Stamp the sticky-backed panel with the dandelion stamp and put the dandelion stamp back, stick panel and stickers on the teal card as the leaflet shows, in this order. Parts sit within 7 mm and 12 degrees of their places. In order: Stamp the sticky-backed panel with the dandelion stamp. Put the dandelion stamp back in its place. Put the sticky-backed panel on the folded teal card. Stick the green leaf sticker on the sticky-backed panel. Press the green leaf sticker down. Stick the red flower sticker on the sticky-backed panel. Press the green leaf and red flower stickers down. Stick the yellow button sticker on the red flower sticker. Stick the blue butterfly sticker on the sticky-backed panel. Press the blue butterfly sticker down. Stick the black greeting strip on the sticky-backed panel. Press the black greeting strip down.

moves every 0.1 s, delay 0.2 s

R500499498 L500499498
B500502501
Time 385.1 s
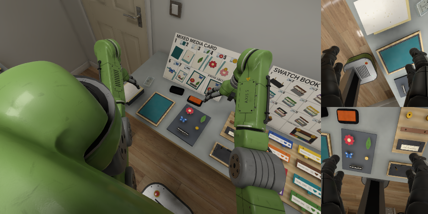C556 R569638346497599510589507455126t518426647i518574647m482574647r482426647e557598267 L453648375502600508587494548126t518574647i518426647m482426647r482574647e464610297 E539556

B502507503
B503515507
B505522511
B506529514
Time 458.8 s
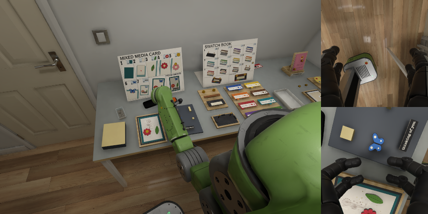C551 R521682373527595512542500409042t518471630i518529631m482529631r482471631e528630294 L348650246493600506492494599126t518574647i518426647m482426647r482574647e423613224 E473551

R523509508501513498500
R517511505501510498500
R509507502501505499500
hold
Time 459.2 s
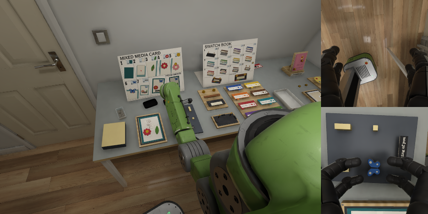C551 R533685377532594506519500402042t518471630i518529631m482529631r482471631e530630299 L348650246493600506492494599126t518574647i518426647m482426647r482574647e423613224 E473551

hold
R500499499500500500500
hold
R501501500t500504500i500497499m500497499r500503500
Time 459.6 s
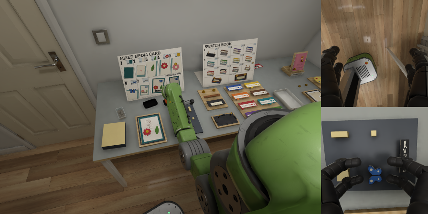C551 R534686378533594506516500401042t518471630i518529631m482529631r482471631e530630299 L348650246493600506492494599126t518574647i518426647m482426647r482574647e423613224 E473551

R500507499t500510500i500491499m500491499r500508500
R500511499t500502500i500498499m500498499r500501499
R500509499t500502500i500496499m500496499r500503499
R501504499t500500501i500497500m500497500r500503500
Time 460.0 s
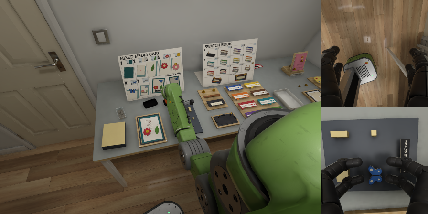C551 R534688378533594505516500401032t518477630i518525630m482525630r482475631e530631299 L348650246493600505492494599126t518574647i518426647m482426647r482574647e423613224 E473551

Ri500496501m500496501
Rt500503500i500496501m500496501r500504501
Rt500504499i500496500m500496500r500505500
Rr500504500
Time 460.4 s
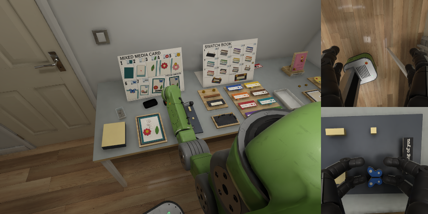C551 R534690378533594506516500401028t518477631i518521630m482521630r482478630e530631299 L348650246493600506492494599126t518574647i518426647m482426647r482574647e423613224 E473551

R500500500t500503500m500499500
Rt500499500i500498499m500497499r500502499
Rt500500499i500496498m500495498r500504498
R501499499
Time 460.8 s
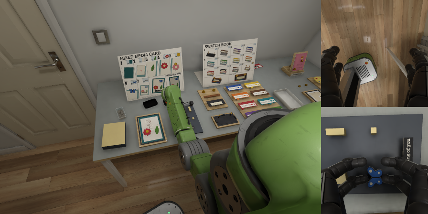C551 R534690378533594506516500401021t518481631i518518630m482521631r482481631e530631299 L348650246493600506492494599126t518574647i518426647m482426647r482574647e423613225 E473551

R501496499i500498499
R499491499
R486482500
R472475501500499500500
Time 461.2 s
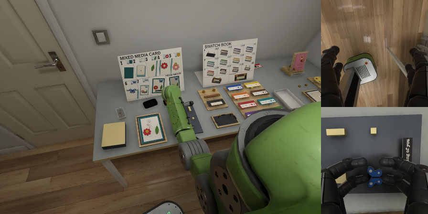C551 R533688378533594506516500401018t518481629i518515629m482520631r482480631e530631299 L348650246493600505492494599126t518574647i518426647m482426647r482574647e423613224 E473551

R460481501
R452492501499499500500
R449500502500499500500
R450505502500499500500
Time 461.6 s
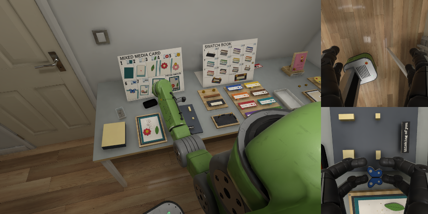C551 R517681379533594506518500402018t518481629i518515629m482520631r482480631e523627303 L348650246493600505492494599126t518574647i518426647m482426647r482574647e423613225 E473551

R455513501500499501500
R462520501500499501500
R478515500500499501500
R493504499
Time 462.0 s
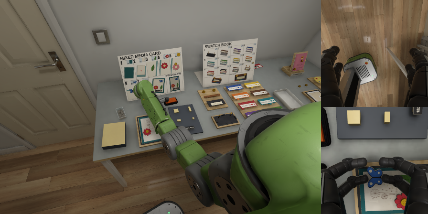C551 R497687379534594506519499402018t518481629i518515629m482520631r482480631e513624308 L348651246493600505492494599126t518574647i518426647m482426647r482574647e423613224 E473551

hold
hold
hold
hold
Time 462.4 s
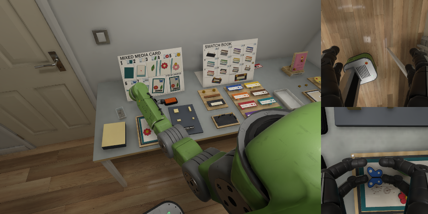C551 R495688379533594506519500402018t518481629i518515629m482520631r482480631e512624308 L348650246493600506492494599126t518574647i518426647m482426647r482574647e423613224 E473551

R501500500
R501502500
R501507500
R501509500
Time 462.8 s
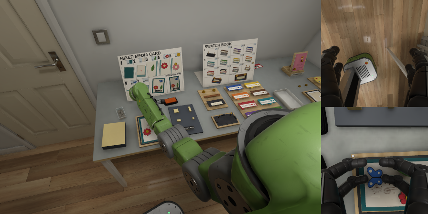C551 R495689379533594506519500402018t518481629i518515629m482520631r482480631e512624308 L348651246493600506492494599126t518574647i518426647m482426647r482574647e423613224 E473551

R501507500
R501503499
hold
R501500499
